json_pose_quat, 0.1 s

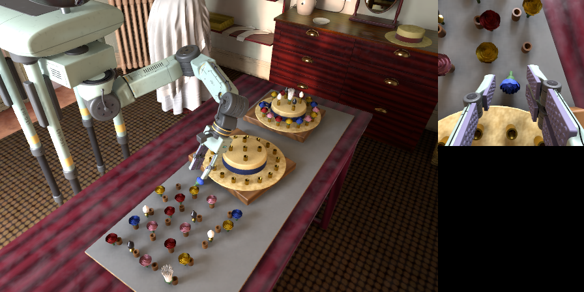R 656 21 894, -22 -42 -88, -95 28 10, 40. Base. Camera 1152 -604 1639, -44 64 -63, 82 57 1
{"arm": {"position": [0.656, 0.021, 0.894], "rotation": [0.223, 0.590, -0.769, 0.105], "gripper": 0.040}, "base": [0.000, 0.000, 0.000]}

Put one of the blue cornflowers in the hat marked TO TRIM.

{"arm": {"position": [0.657, 0.022, 0.887], "rotation": [0.225, 0.601, -0.763, 0.072]}}
